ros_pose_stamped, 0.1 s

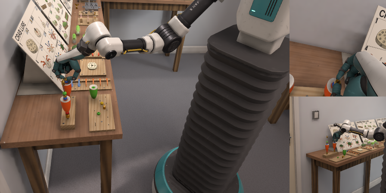R 568 -458 130, 24 11 -96, 56 -83 5, 2, tips 18 34 107, 18 57 108, 7 44 67, -10 41 61, -22 40 54. Base. Camera 949 247 691, -61 -49 -62, -69 72 10
pose: {position: {x: 0.5681, y: -0.4581, z: 0.1299}, orientation: {x: -0.946, y: -0.294, z: -0.132, w: 0.017}}
gripper: {position: 0.0017}
thumb: {thumb_x: 0.0181, thumb_y: 0.0339, thumb_z: 0.1065}
index: {index_x: 0.0184, index_y: 0.0571, index_z: 0.1080}
middle: {middle_x: 0.0067, middle_y: 0.0441, middle_z: 0.0674}
ring: {ring_x: -0.0098, ring_y: 0.0410, ring_z: 0.0605}
little: {little_x: -0.0216, little_y: 0.0403, little_z: 0.0543}
base: {forward: 0.0000, left: 0.0000, turn_left: 0.000}

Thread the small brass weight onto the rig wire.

pose: {position: {x: 0.5681, y: -0.4582, z: 0.1300}, orientation: {x: -0.946, y: -0.294, z: -0.132, w: 0.017}}
gripper: {position: 0.0024}
thumb: {thumb_x: 0.0181, thumb_y: 0.0324, thumb_z: 0.1065}
index: {index_x: 0.0184, index_y: 0.0576, index_z: 0.1080}
middle: {middle_x: 0.0067, middle_y: 0.0439, middle_z: 0.0673}
ring: {ring_x: -0.0098, ring_y: 0.0410, ring_z: 0.0607}
little: {little_x: -0.0213, little_y: 0.0403, little_z: 0.0542}
base: {forward: 0.0002, left: 0.0001, turn_left: 0.000}
